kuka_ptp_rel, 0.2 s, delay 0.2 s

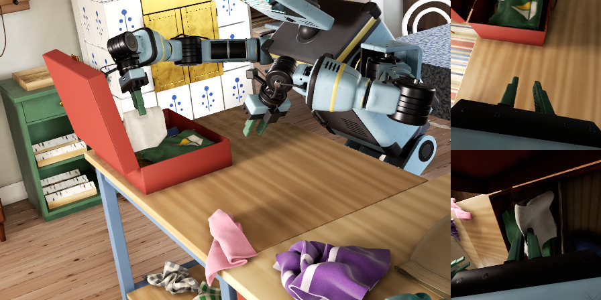R joints 131 25 -73 55 103 -94 33, 673 -164 185, 5 42 -91, 3 -91 -42, 8. L joints 133 62 -80 110 115 -72 -44, 509 206 177, 14 -57 -81, -98 1 -17, 30. Torso joints 279. Base. Camera 1332 1605 791, -43 -82 -38, -86 50 -11

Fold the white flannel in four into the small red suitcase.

R: PTP_REL {A1 -1.32, A2 2.08, A3 1.07, A4 0.34, A5 0.58, A6 0.25, A7 -1.74}
R: GRIP(4.2)
